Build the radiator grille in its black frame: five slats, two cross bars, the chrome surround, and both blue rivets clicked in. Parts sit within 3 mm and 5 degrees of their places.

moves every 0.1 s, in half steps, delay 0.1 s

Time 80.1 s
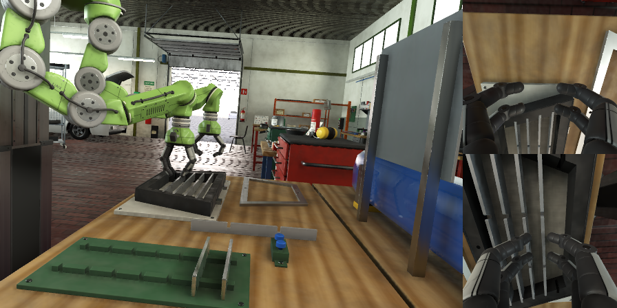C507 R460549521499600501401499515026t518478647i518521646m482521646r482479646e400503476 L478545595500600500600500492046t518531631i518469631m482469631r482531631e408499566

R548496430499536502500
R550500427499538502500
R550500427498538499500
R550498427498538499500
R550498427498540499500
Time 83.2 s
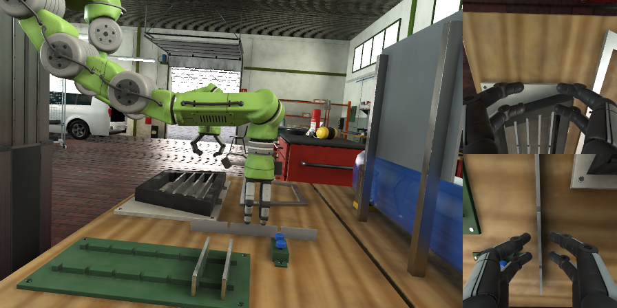C507 R517558443500600500503500600026t518479647i518521646m482522646r482479646e440491451 L478545595500600500600500492046t518531631i518469631m482469631r482531631e408499566

R497506501t500505500
R496514500t500505500i500496500m500495500r500505500
R496522498t500505500i500496500m500495500r500505500
R496520498t500505500i500496500m500495500r500505500
R498510499t500505500i500496500m500495500r500505500
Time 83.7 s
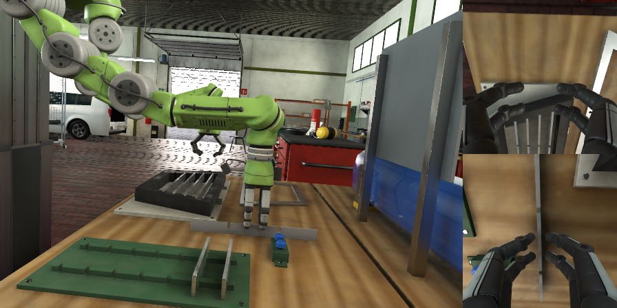C507 R517562443500600500503500600012t518487647i518515646m482514647r482486647e440491451 L478545595500600500600500492046t518531631i518469631m482469631r482531631e408499566

R497504501t500505500i500496500m500495500r500505500
Rt500505500i500496500m500495500r500505500
R496498500t500505500i500496500m500495500r500505500
Rt500499500i500496501m500500499r500505500
Rt500503499i500496499m500495498r500505498
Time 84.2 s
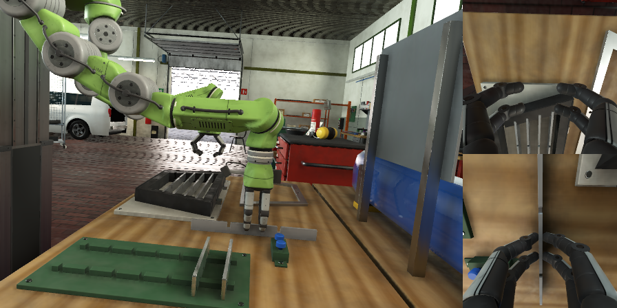C507 R517563443501600500503500600003t518492647i518511647m482511647r482491647e440492451 L478545595500600500600500492046t518531631i518469631m482469631r482531631e408499566

R496498498502500501500t500509496i500489495m500487494r500511494
R498494499t500514493i500483491m500480491r500518490
R498484499t500514493i500482490m500479490r500519490
R497468501
R496454500
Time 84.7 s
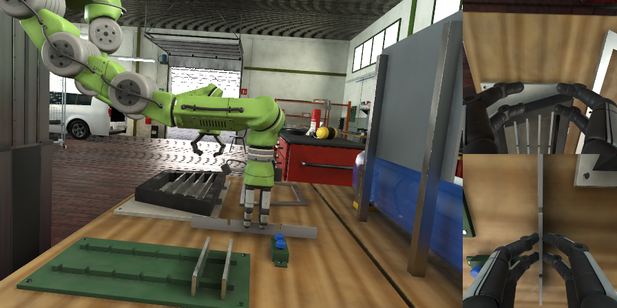C507 R517560443500600501503499600000t519493646i518510646m482509646r482493646e440491451 L479545595500600500600500492046t518531631i518469631m482469631r482531631e408499566

R496448500
R498452499
R498466499
R498480499
hold
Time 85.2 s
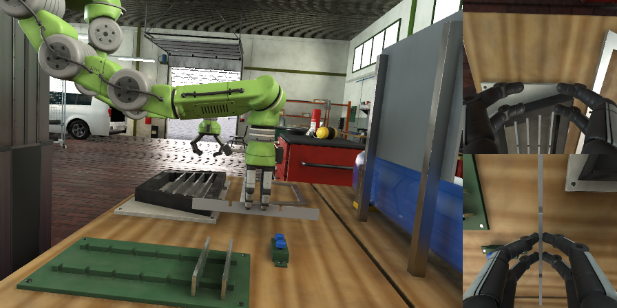C507 R517550443500600500503500600000t519493646i518510646m482509646r482493646e440490451 L478545595500600500600500492046t518531631i518469631m482469631r482531631e408499566

R498496499
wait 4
R497498501
hold
hold
hold
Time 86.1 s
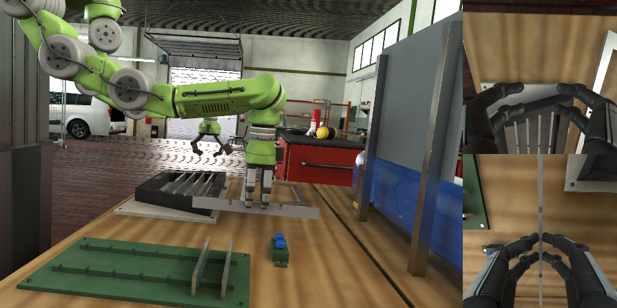C507 R517549443500600500503500600000t519493646i518510646m482509646r482493646e440489451 L478545595500600500600500492046t518531631i518469631m482469631r482531631e408499566

R496490500
R493484505500498500500
R482482518498490499500
R466486534499482497500
R453490550499472497500
R445496561499466497500
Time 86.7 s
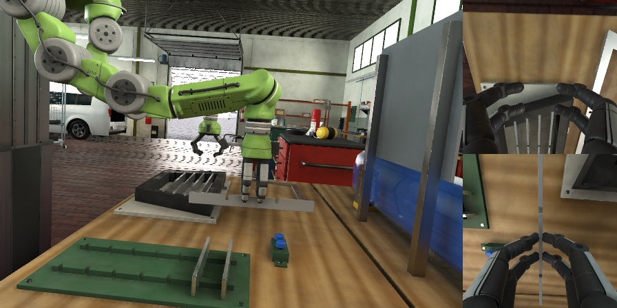C507 R513546449502600500493500600000t519493646i518510646m482509646r482493646e433494454 L478545595500600500600500492046t518531631i518469631m482469631r482531631e408499566

R441500569499464497500
R440500570499464497500
R440500568499462497500
R440500566497462496500
R440500568497464496500
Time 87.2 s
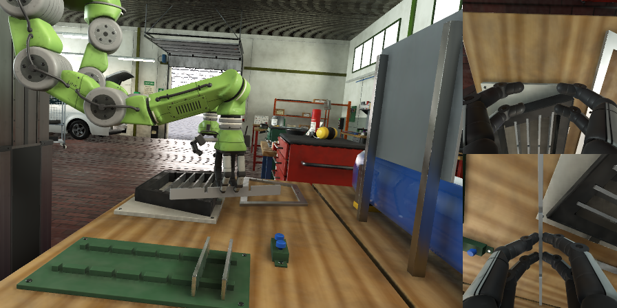C507 R497546467506600499460503592000t519493646i518510646m482509646r482493646e417503462 L478545595500600500600500492046t518531631i518469631m482469631r482531631e408499566

R440500568497464496500
R441500569498464499500
R441500569496464498500
R440500566497464496500
R440500566497464496500
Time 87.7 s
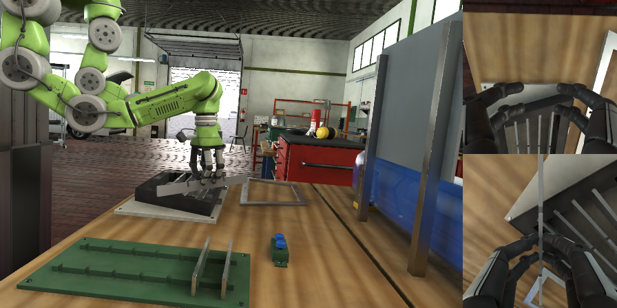C507 R482546486510599499432508573000t519493646i518510646m482509646r482493646e403507466 L478545595500600500600500492046t518531631i518469631m482469631r482531631e408499566

R440498566496464498500
R440498566496464498500
R442500567496464498500
R442500567495464497500
R441500564495464497500
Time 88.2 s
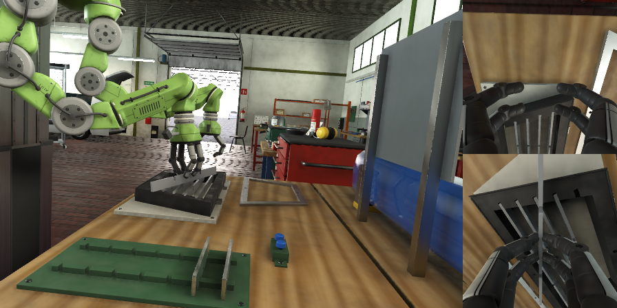C507 R466546504514599498412513545000t519493646i518510646m482509646r482493646e393508469 L478545595500600500600500492046t518531631i518469631m482469631r482531631e408499566

R444498563496464498500
R447500558496468498500
R451500554497472496500
R459500544496474498500
R465498536496480498500
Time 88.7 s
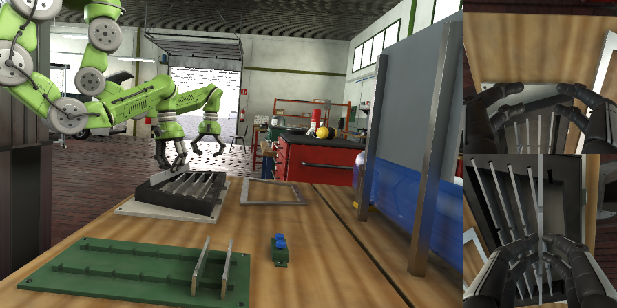C507 R453546521518598498403518516000t519493646i518510646m482509646r482493646e388508471 L478545595500600500600500492046t518531631i518469631m482469631r482531631e409499566

R474500527498486499500
R482502518500490500500
R489508508500494500500
R494514503
R496512500
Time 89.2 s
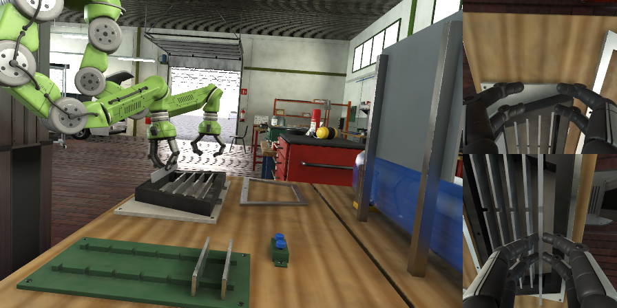C507 R448548527519598498402519505000t519493646i518510646m482509646r482493646e387509472 L478545595500600500600500492046t518531631i518469631m482469631r482531631e409499566

R498506499
hold
hold
R496498498500498500500
hold
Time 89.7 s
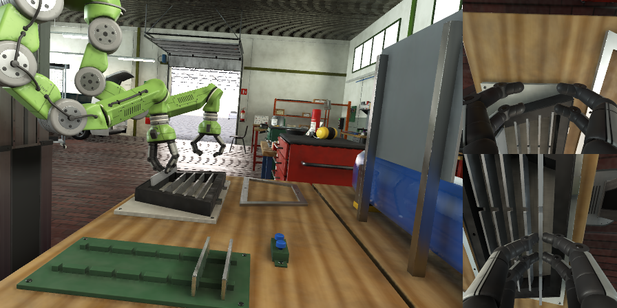C507 R448549527518598498402519505000t519493646i518510646m482509646r482493646e387509472 L478545595500600500600500492046t518531631i518469631m482469631r482531631e408499566

hold
R499506497
R498510499501500498500
R498510499
R498506499
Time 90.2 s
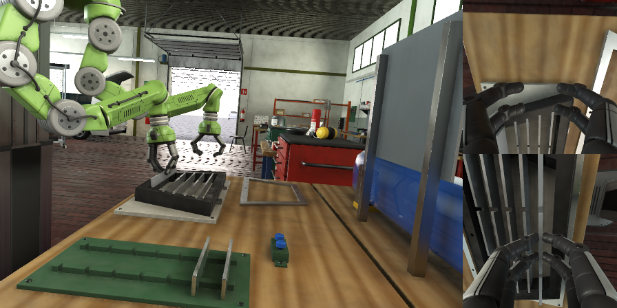C507 R448551527519598498402519504000t519493646i518510646m482509646r482493646e387510472 L478545595500600500600500492046t518531631i518469631m482469631r482531631e409499566

R497504501
hold
R496500500i500482491m500481491r500519490
R495500497502500501500
R495500497503500504500
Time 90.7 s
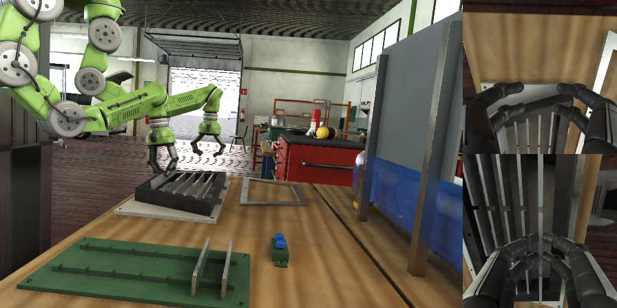C507 R447552527519598499402519504000t519493646i518510646m482509646r482493646e387511471 L478545595500600500600500492046t518531631i518469631m482469631r482531631e409499566

R496500498502500510500
R501502498501500516500
R505504498502500522500
R505508498502500522500
R505508498501500519500
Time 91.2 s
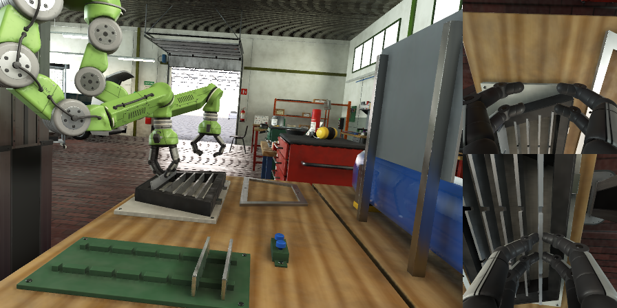C507 R448553527506600500400506505000t519493646i518510646m482509646r482493646e392508474 L478545595500600500600500492046t518531631i518469631m482469631r482531631e408499566

R502512496
R499516497501500503500
R498516499
R498510499
hold
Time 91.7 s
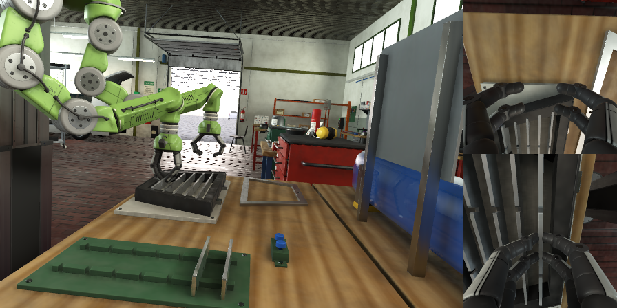C507 R448557527499600501400499505000t519493646i518510646m482509646r482493646e394509475 L478545595500600500600500492046t518531631i518469631m482469631r482531631e408499566

R496502498
Re500486500
hold
hold
hold
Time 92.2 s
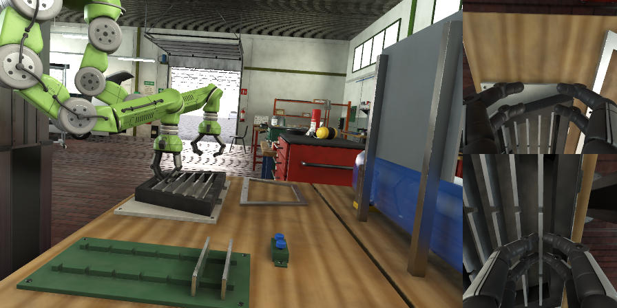C507 R449557527499600501400499505000t519493646i518510646m482509646r482493646e393508475 L478545595500600500600500492046t518531631i518469631m482469631r482531631e408499566

R496500498t500506497i500490496m500490496r500510496
Rt500501500i500499500m500499500r500501500
Rt500499500i500501500m500501500r500499500
R496498498t500499500i500502500m500502500r500499500
R496492498t500498499i500503500m500503500r500499499
R496484498t500498499i500504500m500504500r500498499
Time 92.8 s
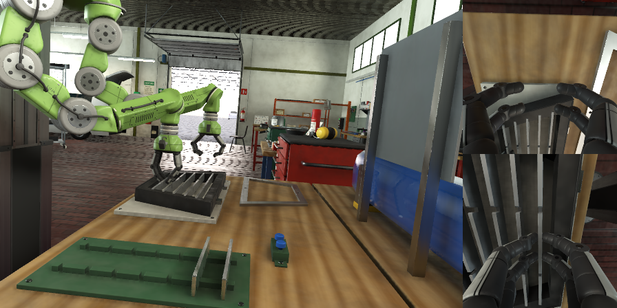C507 R448557527499600501400499505004t519491647i518511646m482510646r482490647e393508475 L478545595500600500600500492046t518531631i518469631m482469631r482531631e408499566

R500470496t500491499i500510500m500510500r500491499
R501460489t500488500i500511500m500511500r500489500
R509468466i500508500m500508500
R516480440i500503500
R523490417r500498500
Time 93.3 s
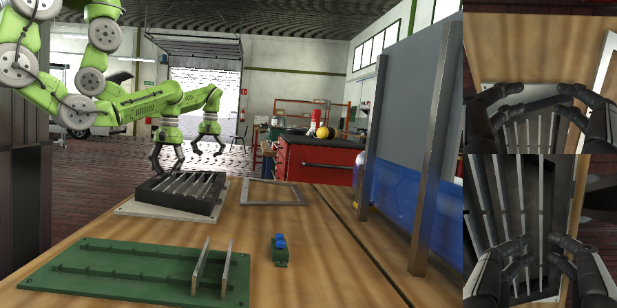C507 R450549522499600501400499505028t519479646i518522646m482522647r482480646e393505472 L478545595500600500600500492046t518531631i518469631m482469631r482531631e408499566

R526498403
R529500398
R530500396
R530500396e492488476 Le502502501
R530500396
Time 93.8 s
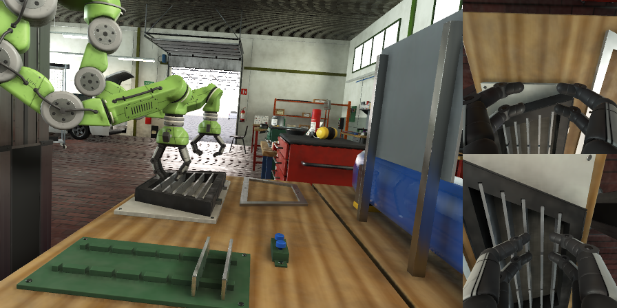C507 R458549496499600502400499505028t519478646i518522646m482522647r482478646e390504463 L478545595500600500600500492046t518531631i518469631m482469631r482531631e409500566

R528500395498502499500
R531500394
R530500396
R530500396
R530498396496500498500
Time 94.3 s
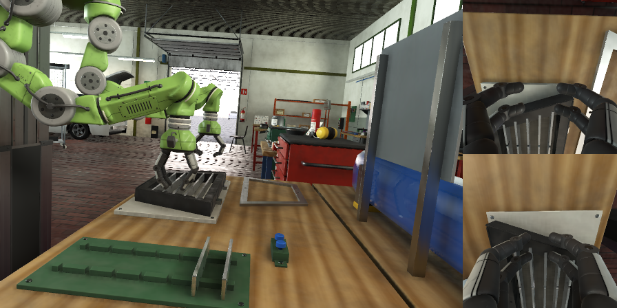C507 R466549468499600502400499506028t519478646i518522646m482522647r482478646e392502459 L478545595500600500600500492046t518531631i518469631m482469631r482531631e409500566

R531498394
R530500396
R530500396498502499500
R530498396
R531498394
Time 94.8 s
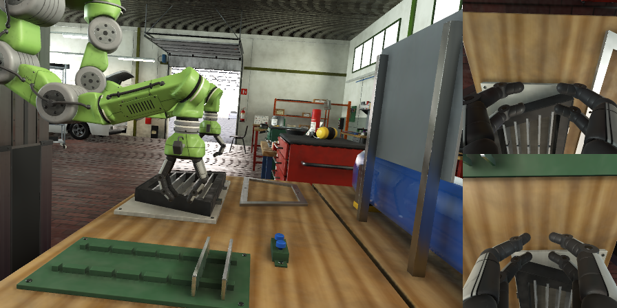C507 R475549440499600501400499506028t519478646i518522646m482522647r482478646e401500452 L478545595500600500600500492046t518531631i518469631m482469631r482531631e408500566

R531498394
R530500396
R529498398
R530498400496502498500
R529498407
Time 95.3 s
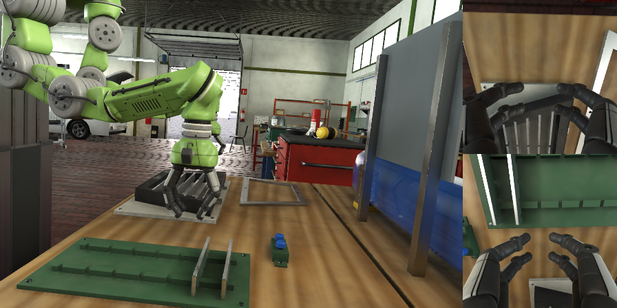C507 R483549412499600501400499507028t519478646i518522646m482522647r482478646e414495440 L478545595500600500600500492046t518531631i518469631m482469631r482531631e408500566

R524498416
R520498427
R517498441
R513500457
R509506471
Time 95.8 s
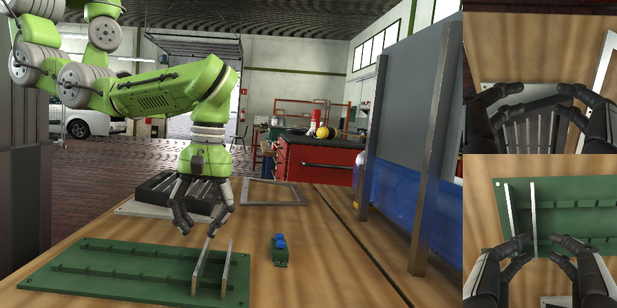C507 R489549391499600501400499507028t519478646i518522646m482522647r482478646e423489429 L478545595500600500600500492046t518531631i518469631m482469631r482531631e408500566

R504516484
R501524494
R499522497
R498512499
R497504501
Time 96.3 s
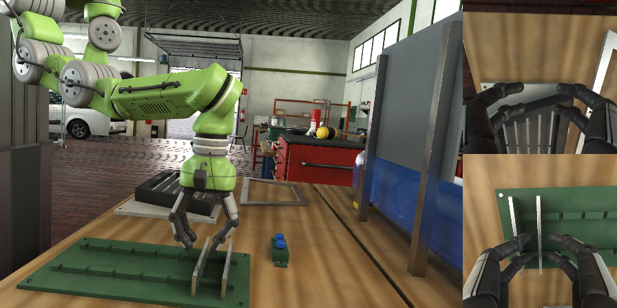C507 R490554388500600500400500507028t519478646i518522646m482522647r482478646e424490428 L478545595500600500600500492046t518531631i518469631m482469631r482531631e408500566

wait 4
R499498502
hold
hold
hold
R499502502t500504500i500496500m500495500r500504500
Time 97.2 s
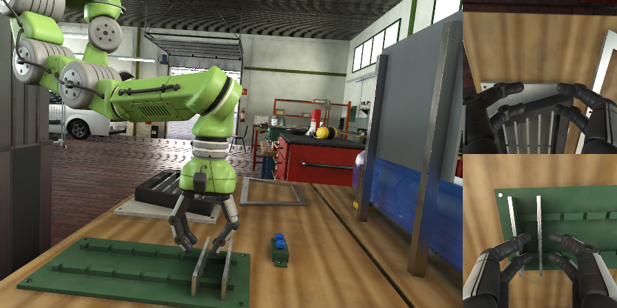C507 R490555388500600500400500507028t519478646i518522646m482522647r482478646e424490428 L478545595500600500600500492046t518531631i518469631m482469631r482531631e408500566

R499508502
R497516501t500504500i500496500m500495500r500504500
R497522501t500504500i500496500m500495500r500504500
R497520501t500504500i500496500m500495500r500504500
R497512501t500504500i500496500m500495500r500504500
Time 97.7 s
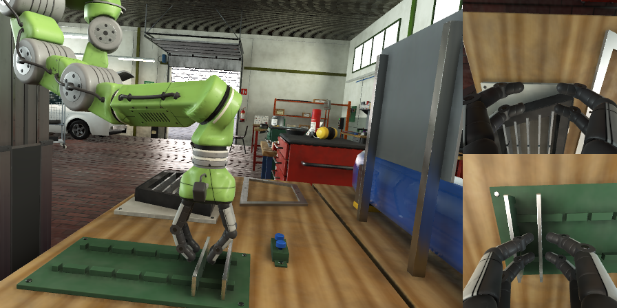C507 R490559388500600500400500507016t519484646i518517646m482515647r482484646e424492428 L478545595500600500600500492046t518531631i518469631m482469631r482531631e408500566

Rt500504500i500496500m500495500r500504500
Rt500504500i500496500m500495500r500504500
Rt500504500i500496500m500495500r500504500
Rt500504500i500496500m500495500r500504500
Rt500504500i500496500m500499499r500505500
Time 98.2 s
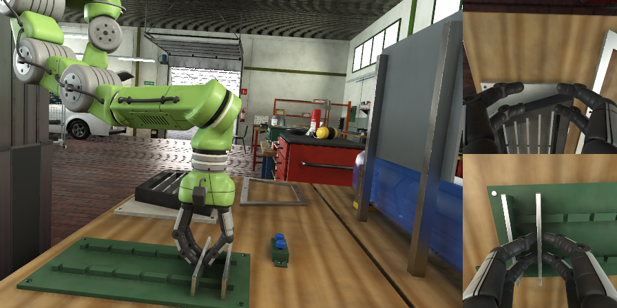C507 R490560388500600500400500507005t519490646i518511646m482509647r482489647e424492428 L478545595500600500600500492046t518531631i518469631m482469631r482531631e408500566

Rt500499500i500496500m500500499r500501500
R499494502t500502499i500497499m500494498r500503499
R499488502t500507496i500490495m500486494r500510495
R497474501t500513494i500484492m500480491r500517491
R497462501t500514493i500483491m500479489r500520489
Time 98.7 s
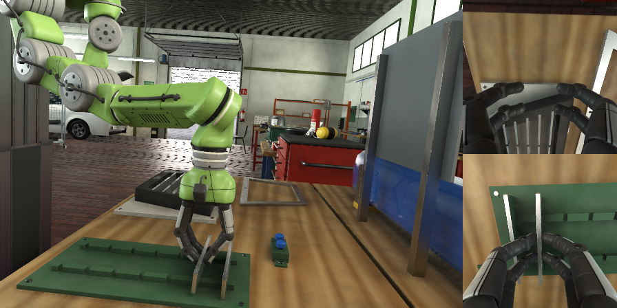C507 R490557388500600500400500507001t519491646i518508646m482508646r482491646e424491428 L478545595500600500600500492046t518531631i518469631m482469631r482531631e408500566

R498456499m500480490r500520490
R497458501t500513494
R497470501
R499482502
hold
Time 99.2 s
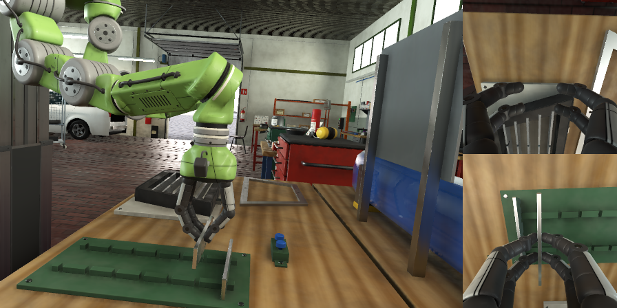C507 R490549388500600500400500507001t519492646i518508646m482508646r482491646e424489428 L478545595500600500600500492046t518531631i518469631m482469631r482531631e408500566

R497496501
hold
hold
R497490501 L492498511500496500500
R496482507501502498500 L484500526500492500500
R493480535501510498500 L474500550500486500500
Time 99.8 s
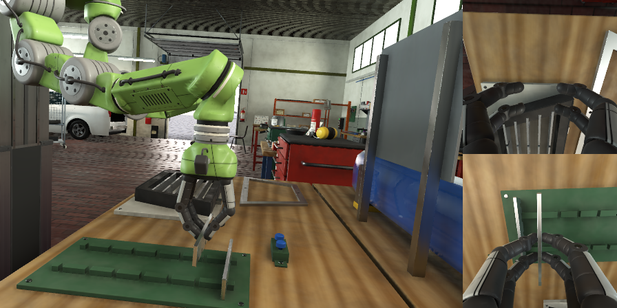C507 R490547388500600500400500508001t519492646i518508646m482508646r482491646e423488428 L478545596500600501600500494046t518531631i518469631m482469631r482531631e408500567

R487484563500518500500 L466500565500480500500
R483490588499526502500 L470498557500484500500
R483494606502530501500 L481500535500490500500
R481498614502532501500 L491500518
R481500614502532501500
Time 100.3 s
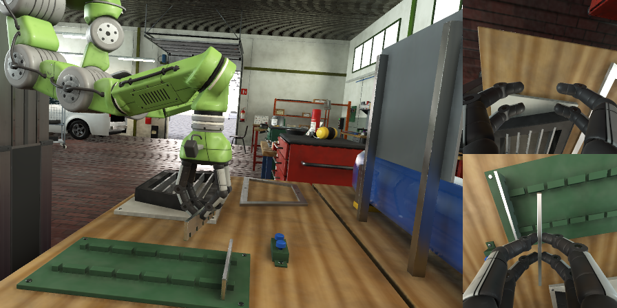C507 R487544409501600500404501528000t519492646i518508646m482508646r482491646e415495441 L471545609500600500600500507046t518531631i518469631m482469631r482531631e407500570

R482502612502534501500
R480500611502534501500
R479500613502532501500
R482500612502532501500 L498498499
R482500612502534501500
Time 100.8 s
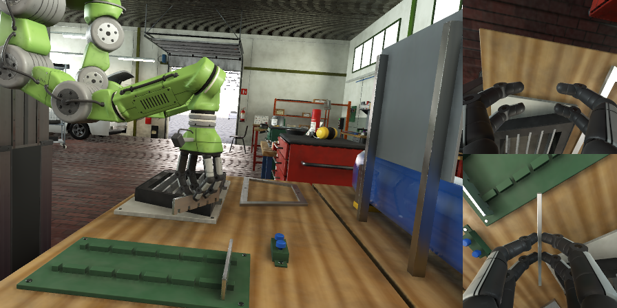C507 R482544440501600499417501556000t519492646i518508646m482508646r482491646e407500453 L471545609500600500600500507046t518531631i518469631m482469631r482531631e407500570

R481500614504534502500
R479500613504532502500
R480500611502532501500
R480500611502532501500
R480498611502532501500
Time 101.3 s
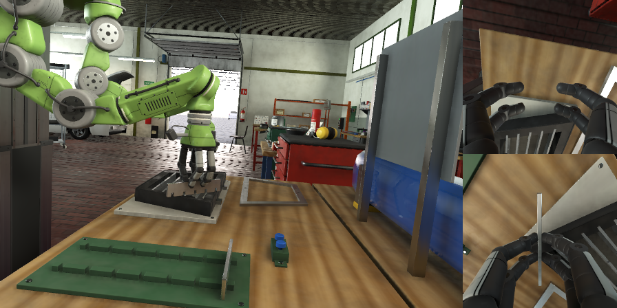C507 R477545471501600500439501579000t519492646i518508646m482508646r482491646e403504462 L472545609500600500600500507046t518531631i518469631m482469631r482531631e407500570

R480498611503534499500
R481500610503534499500
R480498611504532502500
R480498611502532501500
R481498610503532499500
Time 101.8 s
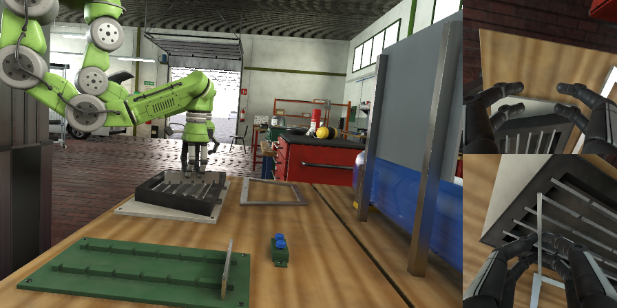C507 R473545502500600500466500594000t519492646i518509646m482508646r482491646e406506472 L471545609500600500600500507046t518531631i518469631m482469631r482531631e407500570

R482498608503532499500e514494546 Le502502501
R482498603503530499500
R482498594503528499500
R484496582504524500500
R489498569503520499500
